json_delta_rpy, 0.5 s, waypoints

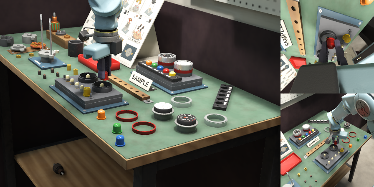R 518 -78 85, 1 -1 -100, -89 -45 0, 18. Camera -80 -1145 496, 52 78 -36, 84 -55 3

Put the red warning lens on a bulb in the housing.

{"arm": {"position": {"x": -52.4, "y": 25.7, "z": -10.4}, "rotation": {"roll": 0.0, "pitch": 0.3, "yaw": -27.2}, "grip": 0.20}}
